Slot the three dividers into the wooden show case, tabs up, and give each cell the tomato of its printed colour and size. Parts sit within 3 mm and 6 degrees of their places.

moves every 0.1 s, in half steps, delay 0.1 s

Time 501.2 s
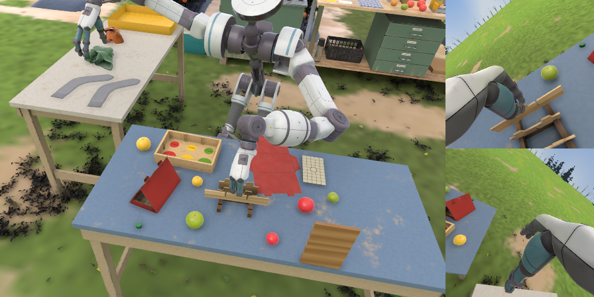C540 R368665604501600500462501408119t521486652i530630654m506630655e394644735 L527736472500600500516500599000t522449652i529435654m506436653e632713548

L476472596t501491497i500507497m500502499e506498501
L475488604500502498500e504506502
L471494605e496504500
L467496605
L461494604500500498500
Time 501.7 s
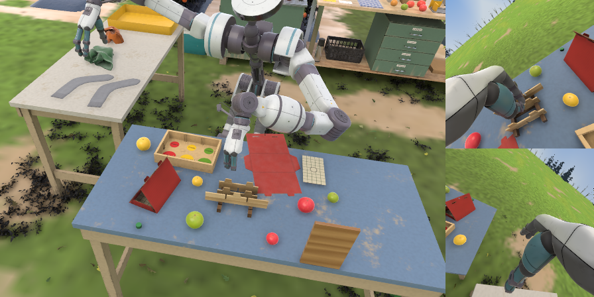C540 R368665604501600500462501408119t521486652i530630654m506630655e394644735 L520729501500600498516502599000t521449652i529435654m506438652e632712548

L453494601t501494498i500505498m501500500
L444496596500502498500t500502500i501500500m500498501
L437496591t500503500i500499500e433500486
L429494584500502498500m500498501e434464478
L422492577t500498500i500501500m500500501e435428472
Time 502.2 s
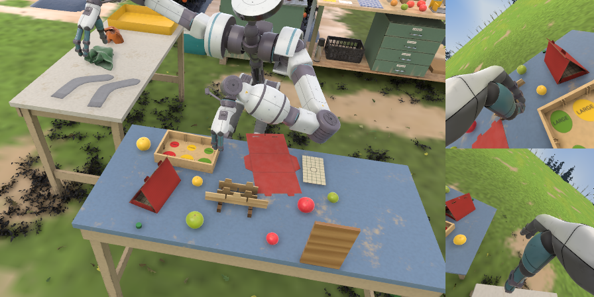C540 R368665604501600501462501408119t521486652i530630654m506630655e394644735 L505728526501600497517503598000t521451652i530434654m506436653e618711544

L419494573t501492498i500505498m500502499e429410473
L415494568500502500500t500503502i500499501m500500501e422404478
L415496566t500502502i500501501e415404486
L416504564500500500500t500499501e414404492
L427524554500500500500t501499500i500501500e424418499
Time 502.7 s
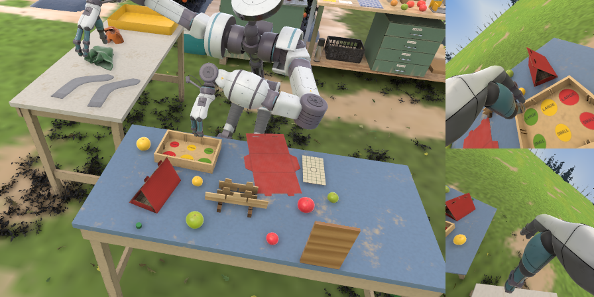C540 R368665604501600501462501408119t521486652i530630654m506630655e394644735 L485727543501600496518504598000t521452653i530434655m506436655e601691540

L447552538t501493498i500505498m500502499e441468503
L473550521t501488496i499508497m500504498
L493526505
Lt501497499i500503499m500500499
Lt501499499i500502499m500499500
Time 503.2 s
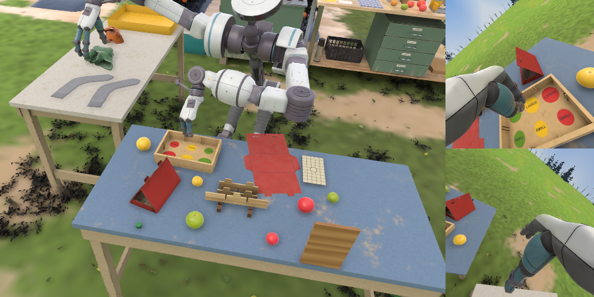C540 R368665604501600501462501408119t521486652i530630654m506630655e394644735 L475735550502600496518504598000t521449653i529435655m506438654e588683540

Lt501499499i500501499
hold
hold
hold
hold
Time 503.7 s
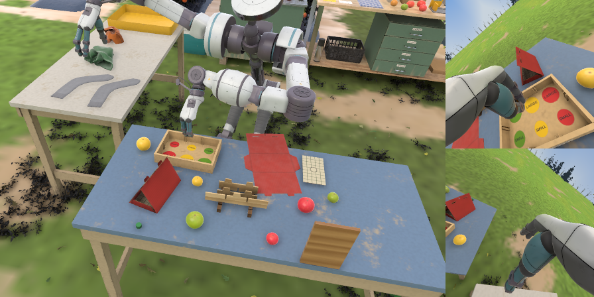C540 R368665604501600500462501408119t521486652i530630654m506630655e394644735 L475735550501600496518504598000t521450652i530435654m506437653e588683540

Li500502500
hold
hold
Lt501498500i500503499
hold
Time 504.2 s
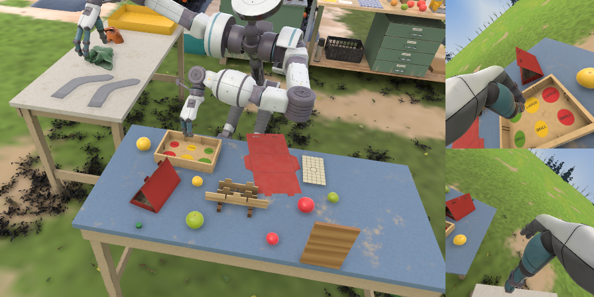C540 R368665604501600500462501408119t521486652i530630654m506630655e394644735 L475735550501600496518504598000t521450652i530435655m506437653e588683540

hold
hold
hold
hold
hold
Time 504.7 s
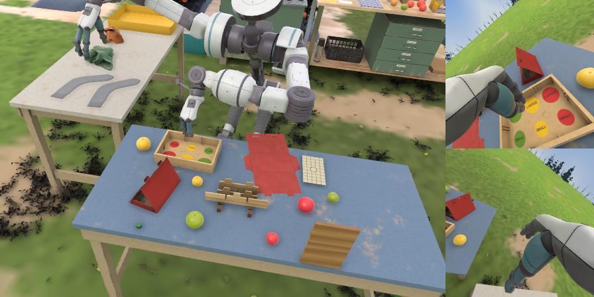C540 R368665604501600500462501408119t521486652i530630654m506630655e394644735 L475735550501600496518504598000t521450653i530435655m506437654e588683540

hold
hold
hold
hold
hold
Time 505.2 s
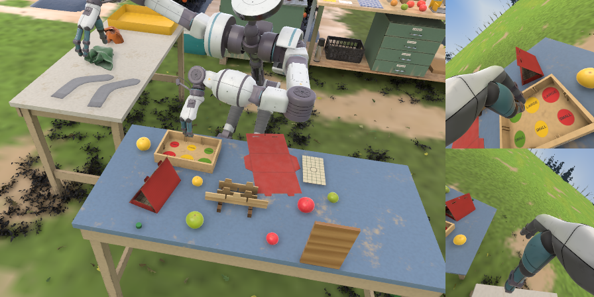C540 R368665604501600500462501408119t521486652i530630654m506630655e394644735 L475735550501600496518504598000t521450653i530435655m506437654e588683540

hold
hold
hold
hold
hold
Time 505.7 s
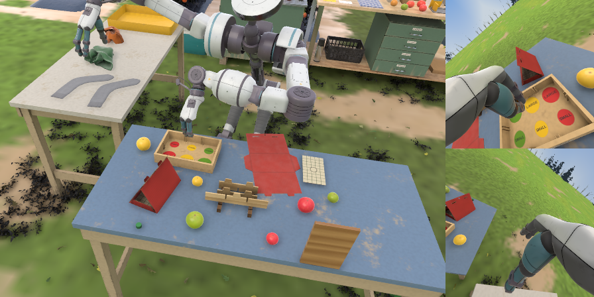C540 R368665604501600500462501408119t521486652i530630654m506630655e394644735 L475735550501600496518504598000t521450653i530435655m506437654e588683540

L512492483
L524484465t501500500i500500499m500498501
L539478446t500505500i500494500m500492501
L548476433502500500500t500511501i500487501m500486501e569488498
L554480422t500511500i500488500m500487500e574486501
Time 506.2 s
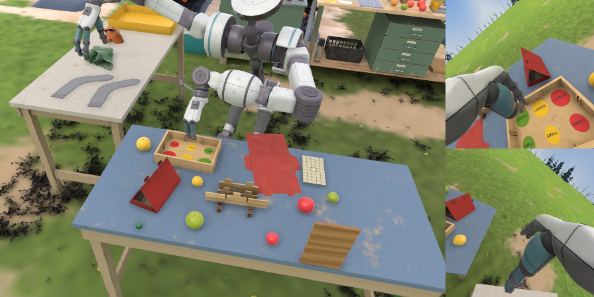C540 R368665604501600500462501408119t521486652i530630654m506630655e394644735 L481732541501600496518504598000t521453653i530432654m506432654e595682539

L556486418502498500500e576490503
L558494418i500497500m500497500e576498505
L558498416e574504507
L558500416502498502500e569506508
L558500416e565504510
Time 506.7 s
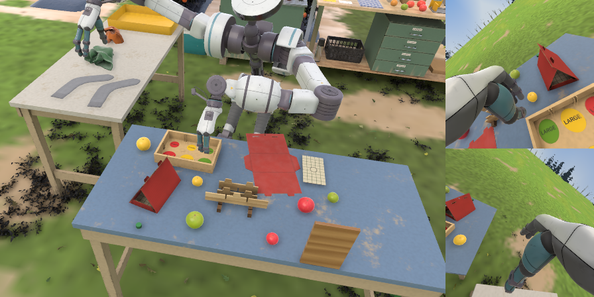C540 R368665604501600500462500408119t521486652i530630654m506630655e394645735 L498729517501600498517502598020t521462653i530421655m506422654e618681541

L558500416e557504511
L558498416e549500512
L558504418502498500500e545502511
L558508416e541506511
L558516416e537510511
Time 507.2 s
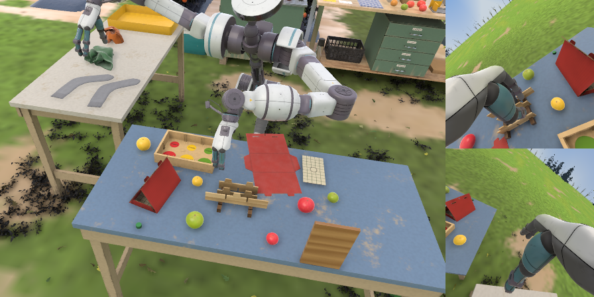C540 R368665604501600500462500408119t521486652i530630654m506630655e394645735 L512729497501600500516500599020t521462653i530422655m506422654e629681543

L556520418500500502500e533510510
L554526424e529512510
L549528431e525514509
L539526446
L527522463500498500500
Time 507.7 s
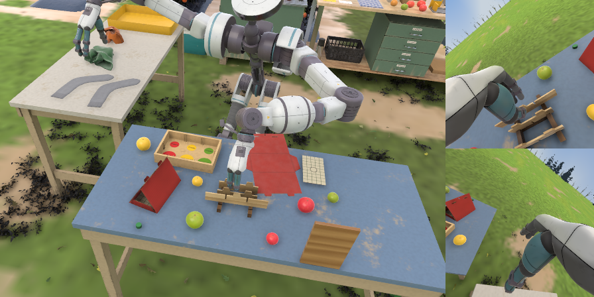C540 R368665604501600500462501408119t521486652i530630654m506630655e394644735 L527736475500600500516500599020t521462653i530422655m506422654e638685546

L512512481
hold
L500500500
hold
hold
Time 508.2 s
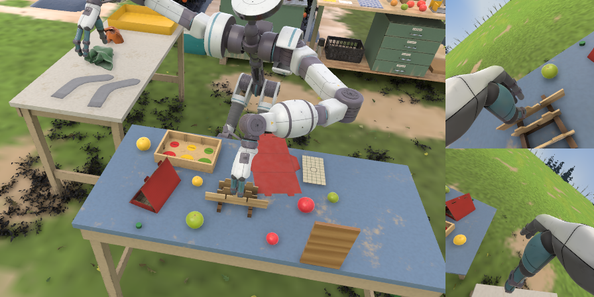C540 R368665604501600500462501408119t521486652i530630654m506630655e394644735 L529738472500600500515500599020t521462653i530422655m506422654e639686546

hold
L500516500
L498532500
L498544500498498500500
L498544500e498516500
L498538502500498502500e500512500
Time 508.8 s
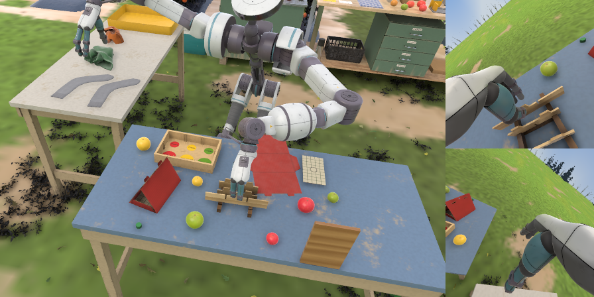C540 R368665604501600500462501408119t521486652i530630654m506630655e394644735 L529745472500600500514500599020t521462653i530422655m506422654e638689546

L500530502e500510500
L500518500
hold
hold
hold
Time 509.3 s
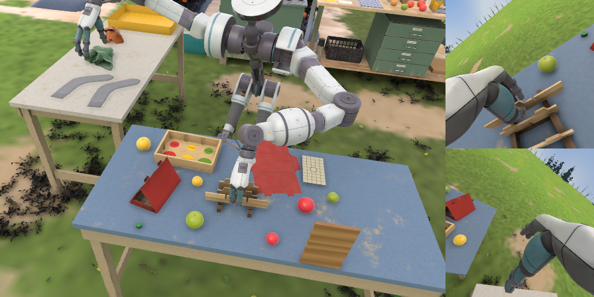C540 R368665604501600500462501408119t521486652i530630654m506630655e394644735 L528750472500600500514500599020t521462653i530422655m506422654e638691546

hold
Lt500498501i500504500m500503500
Lt500496501i500506500m500505500
Lt500496500i500506500m500505500
Lt500494500i500506500m500505500
Lt500494500i500506500m500505500
Li500506500m500505500
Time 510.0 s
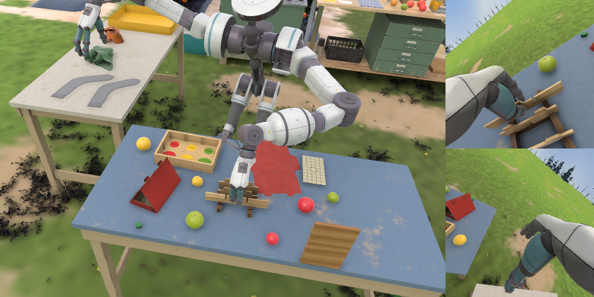C540 R368665604501600500462501408119t521486652i530630654m506630655e394644735 L528750472500600500514500599008t521457653i530429655m506428654e638691546

Lt500495500i500506500m500505500
Lt500499500i500502500m500505500
Lt501494498i499504498m500501499
Lt501488496i499507497m500501499
Lt502484494i499510496m500502498
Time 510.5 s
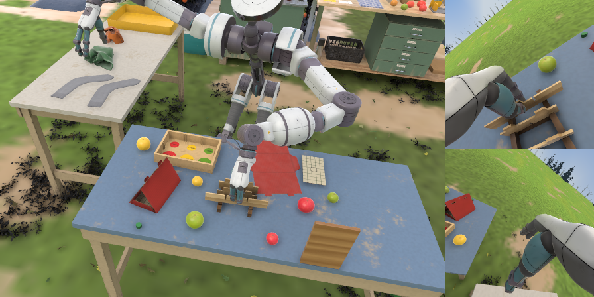C540 R368665604501600500462501408119t521486652i530630654m506630655e394644735 L528750472500600500514500599000t521453653i530433655m506432654e638691546

hold
L500490500i500511496m501505498
L500476500
L500460500
L500450500
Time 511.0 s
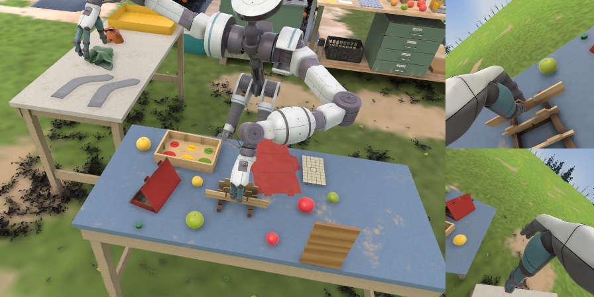C540 R368665604501600500462501408119t521486652i530630654m506630655e394644735 L528745472499600500514500599000t521453653i530434655m506432654e638689546

L499436508e502472500
L496420520e502462500
L489426545e502464500
L481450574500502498500e508476503
L475474594e508486503
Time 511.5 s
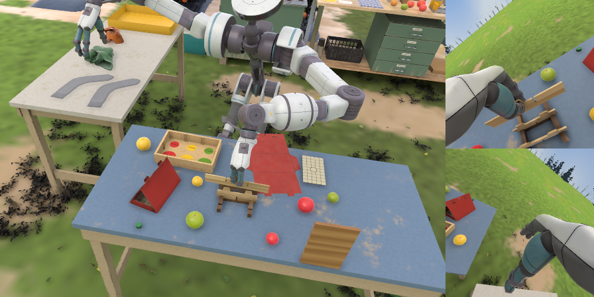C540 R368665604501600500462501408119t521486652i530630654m506630655e394644735 L527729479499600499514501599000t521453653i530434655m506432654e639682546

L474486600e502492500
L471498603500500498500e494496497
L467500603500502498500e485498494
L460496600e475496491
L452498597500502498500e459492487
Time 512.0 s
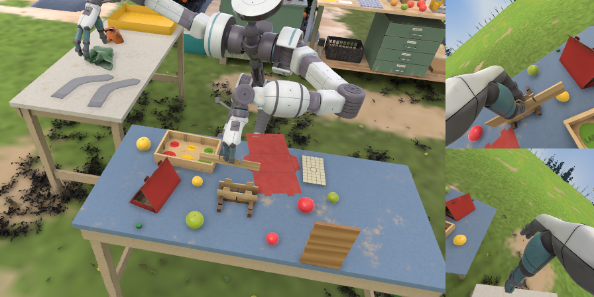C540 R368665604501600500462501408119t521486652i530630654m506630655e394644735 L519726506500600498516502599000t521453653i530434655m506432654e639680546

L443496592e444490483
L437500587500502498500e432494482
L430500580500502498500e422496480
L423496573498502500500e414496481
L417498569e401498484
